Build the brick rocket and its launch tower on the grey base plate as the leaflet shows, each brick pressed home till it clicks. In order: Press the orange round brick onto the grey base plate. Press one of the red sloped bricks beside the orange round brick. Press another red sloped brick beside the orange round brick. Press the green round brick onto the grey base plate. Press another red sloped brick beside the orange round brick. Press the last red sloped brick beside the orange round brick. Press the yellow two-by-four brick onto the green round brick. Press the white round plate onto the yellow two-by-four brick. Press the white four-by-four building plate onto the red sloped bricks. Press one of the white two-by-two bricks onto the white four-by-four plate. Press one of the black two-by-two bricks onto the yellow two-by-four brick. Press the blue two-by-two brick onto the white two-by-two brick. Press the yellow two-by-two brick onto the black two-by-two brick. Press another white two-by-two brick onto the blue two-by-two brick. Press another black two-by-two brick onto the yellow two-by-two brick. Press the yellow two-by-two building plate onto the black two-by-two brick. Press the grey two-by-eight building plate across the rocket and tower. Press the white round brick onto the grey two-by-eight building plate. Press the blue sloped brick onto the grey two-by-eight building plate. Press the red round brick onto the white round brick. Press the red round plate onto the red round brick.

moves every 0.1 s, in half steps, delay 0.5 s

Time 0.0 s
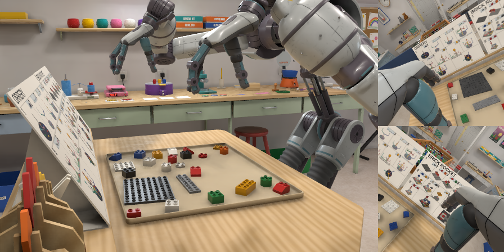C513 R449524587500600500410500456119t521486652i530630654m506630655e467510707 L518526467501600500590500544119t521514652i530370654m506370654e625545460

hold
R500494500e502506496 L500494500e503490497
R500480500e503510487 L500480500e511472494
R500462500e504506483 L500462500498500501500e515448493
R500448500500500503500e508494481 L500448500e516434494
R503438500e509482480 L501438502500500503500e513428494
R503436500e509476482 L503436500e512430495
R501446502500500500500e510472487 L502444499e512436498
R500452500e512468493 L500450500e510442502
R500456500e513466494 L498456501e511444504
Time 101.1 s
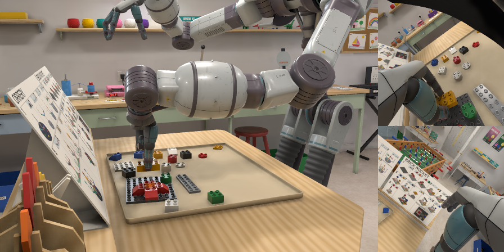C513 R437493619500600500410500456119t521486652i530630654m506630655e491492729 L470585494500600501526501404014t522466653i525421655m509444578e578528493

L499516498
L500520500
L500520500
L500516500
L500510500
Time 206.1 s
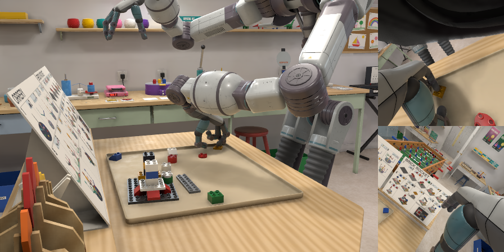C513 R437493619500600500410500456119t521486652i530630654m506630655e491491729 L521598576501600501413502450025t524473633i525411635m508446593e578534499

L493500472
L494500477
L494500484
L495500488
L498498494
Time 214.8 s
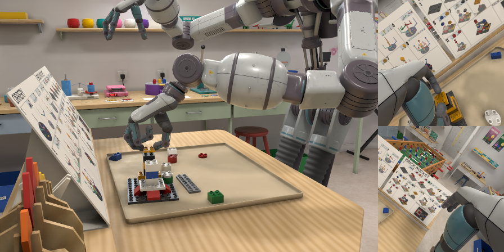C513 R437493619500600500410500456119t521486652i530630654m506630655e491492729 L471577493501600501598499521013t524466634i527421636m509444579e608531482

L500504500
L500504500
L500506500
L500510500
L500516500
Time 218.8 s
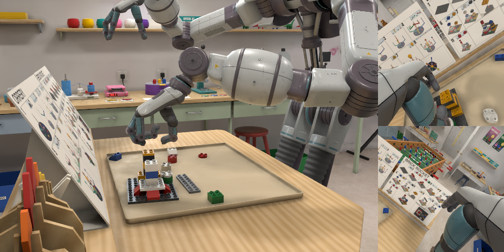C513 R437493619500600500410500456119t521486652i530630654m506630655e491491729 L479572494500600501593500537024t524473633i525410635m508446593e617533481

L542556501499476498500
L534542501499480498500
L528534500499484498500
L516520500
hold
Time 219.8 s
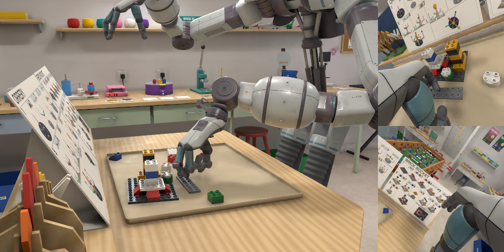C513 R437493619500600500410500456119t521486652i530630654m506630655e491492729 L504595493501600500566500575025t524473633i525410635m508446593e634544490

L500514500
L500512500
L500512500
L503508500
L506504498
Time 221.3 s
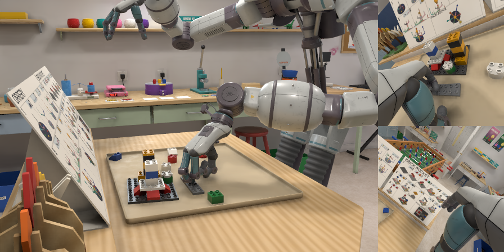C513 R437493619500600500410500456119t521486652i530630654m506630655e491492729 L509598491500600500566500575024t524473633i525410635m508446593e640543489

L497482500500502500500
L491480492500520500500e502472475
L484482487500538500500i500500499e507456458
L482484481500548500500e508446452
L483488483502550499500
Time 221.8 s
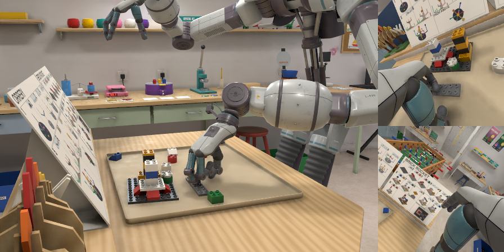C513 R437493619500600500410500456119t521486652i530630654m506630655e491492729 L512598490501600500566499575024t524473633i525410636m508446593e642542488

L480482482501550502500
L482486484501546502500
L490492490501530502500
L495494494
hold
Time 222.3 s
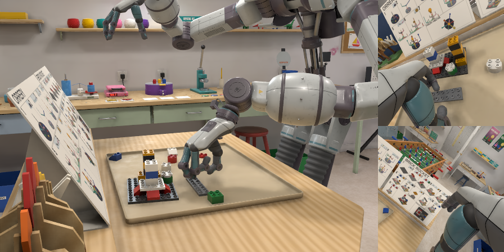C513 R437494619500600500410500456119t521486652i530630654m506630655e491492729 L509593488501600500583499556024t524473633i525411635m508446593e642532480

hold
hold
L500512497502504499500
L501522494502508499500
L499532496500508500500
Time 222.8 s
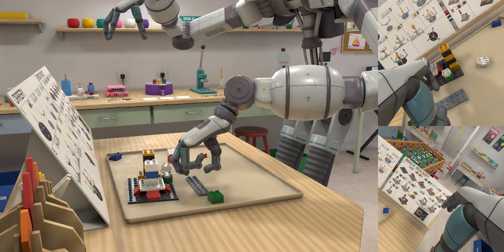C513 R437493619500600500410500456119t521486652i530630654m506630655e491492729 L506591485501600500594500533025t524473633i525410635m508446593e642526475

L499534498
L501532502
L501520502
L500512500
L500508500
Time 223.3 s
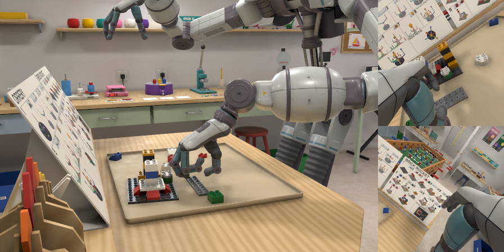C513 R437493619500600500410500456119t521486652i530630654m506630655e491492729 L506594484501600500596499529025t524473633i525410635m508446593e642526475

hold
hold
Lt500498500i500501500
Lt500495500i501505501
Lt500495500
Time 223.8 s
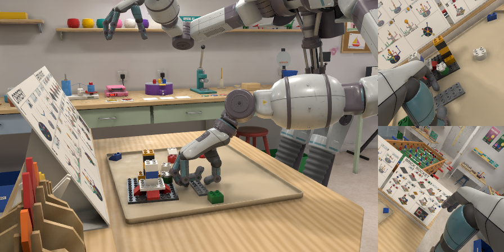C513 R437493619500600500410500456119t521486652i530630654m506630655e491492729 L506599484501600500596499529025t524473633i525410635m508446593e642528476

Li501505500
Li501506500
Lt499499500i500505500
Lt500498500i500505500
Lt500497500i500501500
Lt500498498i500504498m501500499
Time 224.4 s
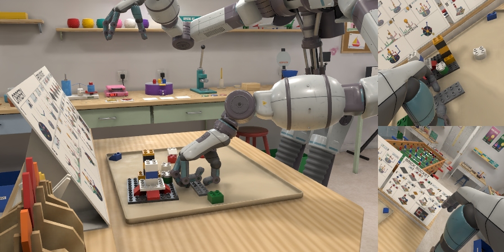C513 R437493619500600500410500456119t521486652i530630654m506630655e491492729 L506599484501600500596499529018t524469634i526415636m508446593e642528476

Lm501500497
Lt500497498i501505498
Lt500496499m500500497
Li501506498m500500497
Lt500495498m500500497
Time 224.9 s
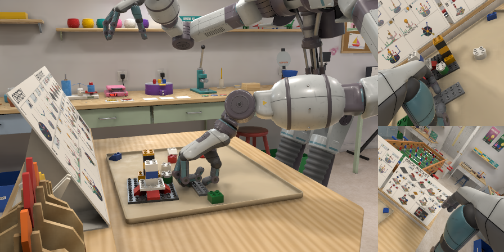C513 R437493619500600500410500456119t521486652i530630654m506630655e491492729 L506599484501600500596499529013t524467634i526420636m508446593e642528476

hold
Lt500494498i501508497m500500498
L500496500
L500484500
L494470499t501492497i502509496m500500498
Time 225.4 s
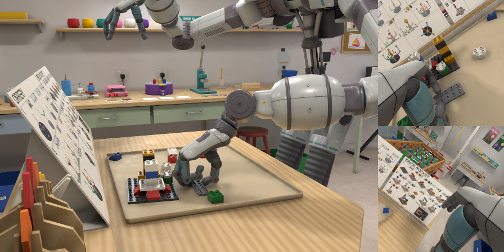C513 R437493619500600500410500456119t521486652i530630654m506630655e491492729 L506599484501600500596499529013t524466634i526420636m509446588e642528476

L484458500
L469452500500502500500
L453444500502504499500t501491496i502511496m500499499
L441440497502506499500t501489495i502512495m500499498
L429436496500506500500
L428436497e429490496
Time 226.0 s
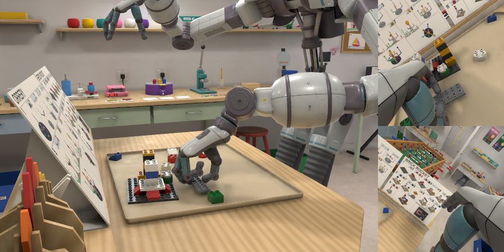C513 R437493619500600500410500456119t521486652i530630654m506630655e491492729 L505595484501600500596499529013t524466634i526421636m509446585e641527475

L431440497500504500500t501487495i501513494m500500499
L436450498500504500500
L441464497500506500500t501486494i502514493m500500498
L446480498
L456498497t501485493i503515493
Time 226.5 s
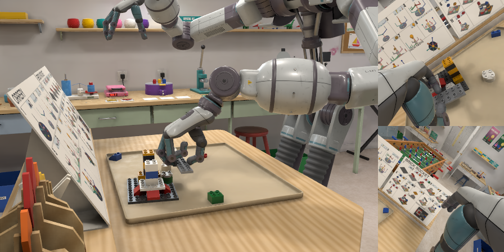C513 R437493619500600500410500456119t521486652i530630654m506630655e491492729 L491581483501600501597499525013t524466634i527421636m509445582e627525474

L470514501498502501500
L484520500498502501500
L496516501t501484493i502516492m500499499
L502510499
L502502499
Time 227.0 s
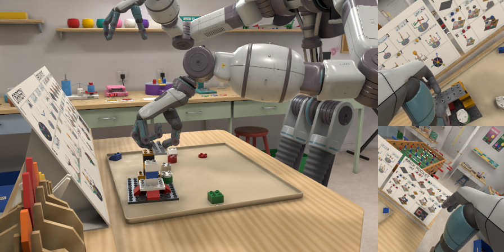C513 R437493619500600500410500456119t521486652i530630654m506630655e491491729 L476572483501600501598499522013t524466634i526421636m509445580e612524475

hold
hold
L499502498506500501500
L499504498510498500500
L499506498
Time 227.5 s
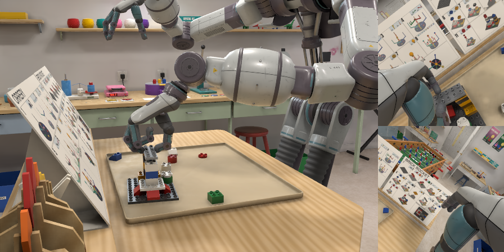C513 R437493619500600500410500456119t521486652i530630654m506630655e491492729 L473575483501600500598499521014t524466634i526421636m509444579e611525477

L500506500
L498504501
L498502501
L500504500
hold
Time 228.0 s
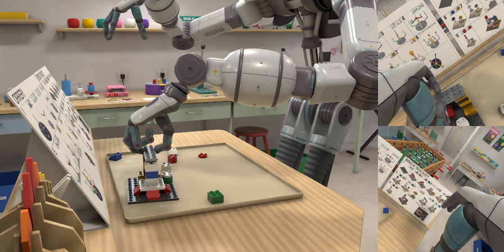C513 R437493619500600500410500456119t521486652i530630654m506630655e491492729 L473576482501600505598498522014t524466634i526421636m509444579e611526477

L500506500
L500508500
L501510502
L500514500
hold
L500514500
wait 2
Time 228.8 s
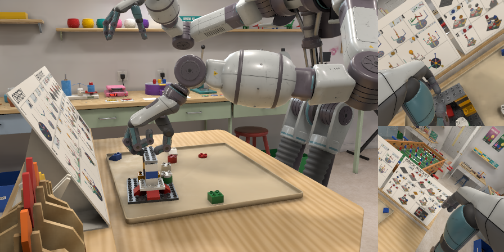C513 R437493619500600500410500456119t521486652i530630654m506630655e491491729 L473576482501600505598498522014t524466634i526421636m509444579e611526477

L500518500t502481491i503518491m500500499
L501522502i504519491
L501526502
L501530502t502480491i504520490
L500532503
L500530503
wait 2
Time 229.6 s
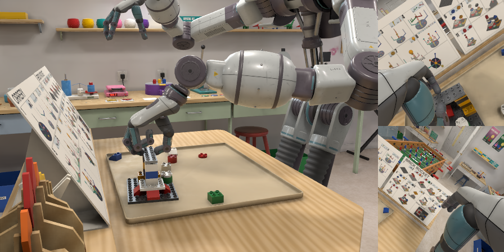C513 R438493619500600500410500456119t521486652i530630654m506630655e491492729 L473577482500600504598499522014t524466634i527421636m509444578e611526477

hold
L501516502
L501502502500500500500t501485495i501515493
L501500502t500495498i500506498
Lt501500500i501500500
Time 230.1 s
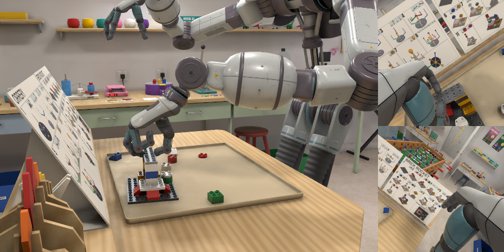C513 R438493619500600500410500456119t521486652i530630654m506630655e491492729 L473578482500600505597499522014t524466633i527420636m509444578e611527478

Lt501501500i501499500
Lt500502500
Li500498500
Lt500504500i500497500
Lt500505499i499493499m500501504
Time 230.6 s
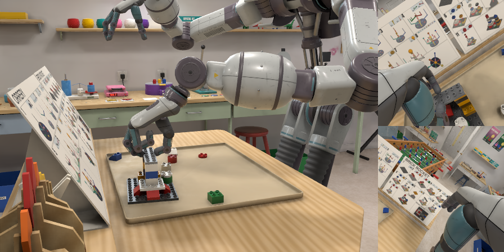C513 R437493619500600500410500456119t521486652i530630654m506630655e491492729 L473577482500600505597499522014t524466634i527420636m509444578e611527477

Lt500503499m500502509
Lt500499500i498497499m500502509
L500500500t500500501i499498500m500500508
L500492500t500504500i499495500m500500506
L500482500t500506502i499494502
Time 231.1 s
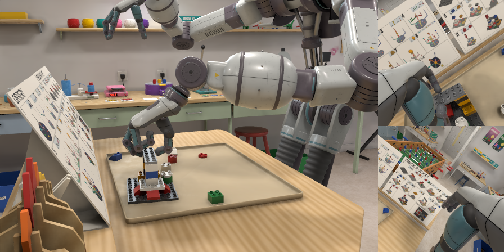C513 R437493619500600500410500456119t521486652i530630654m506630655e491491729 L473577483500600505597499522021t524471633i527416636m509444579e611527477

L502472499i499496501
L502470499t500502501
L502478499
hold
hold
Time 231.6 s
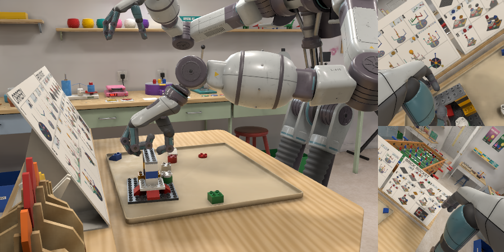C513 R437493619500600500410500456119t521486652i530630654m506630655e491491729 L473575483500600504597499522028t524475634i525408636m509446592e611526477

hold
hold
Lt500501501i499498502
Lt500506509i498491511
Lt500519517i497478517
Lt500529515i499471512
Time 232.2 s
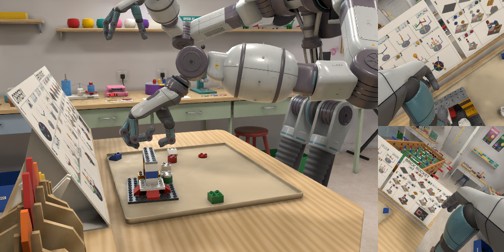C513 R437493619500600500410500456119t521486652i530630654m506630655e491491729 L473571482500600505597499522030t524477635i524407636m509446592e611525476

Lt499527507i500478504
Li501492500
Lt498505499i500497499
Lt498503499
hold
Lt499495501i500508502
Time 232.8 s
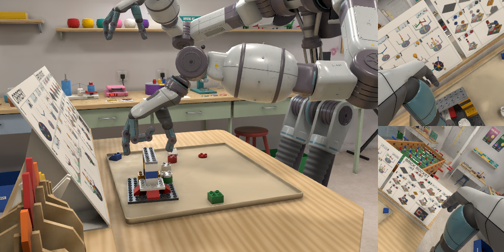C513 R437493619500600500410500456119t521486652i530630654m506630655e491491729 L473571482500600505597499522076t524507653i521374653m509446592e611525476

L500494500t500490501i500512502
L501486502t500488501i500513501
L503480503t500489500i500511500
L504482507500502500500t500489500i500510500
L506484516500504500500t500489500i500510500e501490492
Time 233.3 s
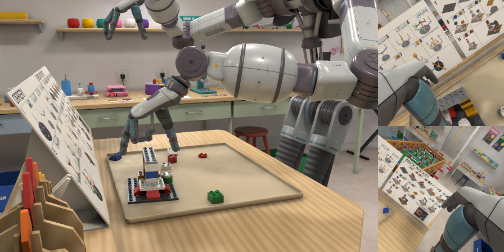C513 R437493619500600500410500456119t521486652i530630654m506630655e491491729 L473571482500600505597499522082t522512652i522373653m509446592e611525476

L506486526499508498500t500489500i500510500
L508488535499510498500t500489500i500510500
L510492541500510500500t500489500i500510500
L512496547500512500500t499490500i500511500
L513502551500512500500t500491500i500505500
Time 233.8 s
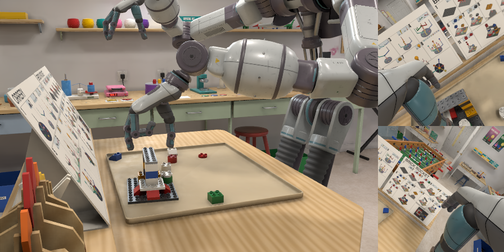C513 R437493619500600500410500456119t521486652i530630654m506630655e491492729 L474567484500600504598499521053t522493653i522394654m509446592e612523475

L512512550497512500500t500498500i500504500
L511528548497512500500t500498500i500502500
L510536546500512500500
L510536544500512500500t501490498i502510498m500500498
L510538541500510500500t500498500i500501500m499500501
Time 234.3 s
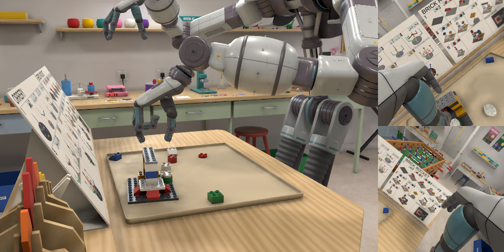C513 R437493619500600500410500456119t521486652i530630654m506630655e491492729 L477565495500600503599499512029t521477653i522409655m509446592e613523475

L509538536500510500500t500496500i500504500m499500500
L507538531500508500500t499502501i499495501m500499501
L507536528500508500500
L507534528500506500500t500502500
L506530523498506501500i500499500
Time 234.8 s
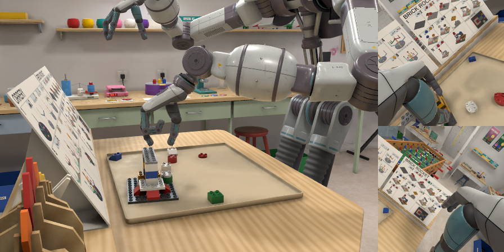C513 R437493619500600500410500456119t521486652i530630654m506630655e491492729 L479573506501600502600499502019t522470652i523416654m509446592e614527477

L504524520498506501500
L505522519
L504520517500504500500
L504520515500504500500
L502512509
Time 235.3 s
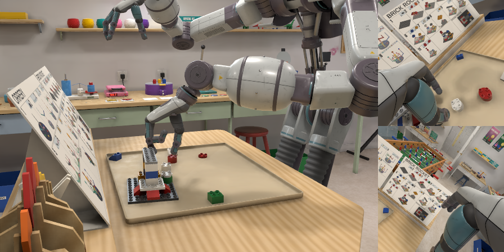C513 R437493619500600500410500456119t521486652i530630654m506630655e491492729 L481582513501600501600499495024t521472653i522411655m509445593e615531480

hold
hold
hold
L497510500
L497520500500502500500
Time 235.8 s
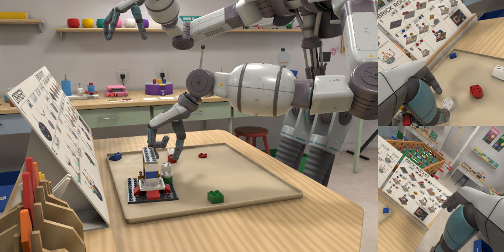C513 R437493619500600500410500456119t521486652i530630654m506630655e491492729 L482587517500600501600500492024t521473653i522411655m509445593e616533481

L498530501
L500530500
L502526499
L502518499
hold
hold
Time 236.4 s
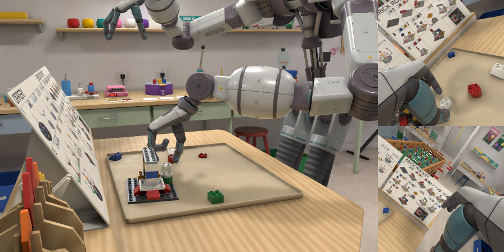C513 R437493619500600500410500456119t521486652i530630654m506630655e491492729 L482590517500600501600500491024t521473653i522411655m509445593e615534482

hold
Lt500497500i500503500
Lt500495500i500504500
Li500504500
Lt500496500i501504500
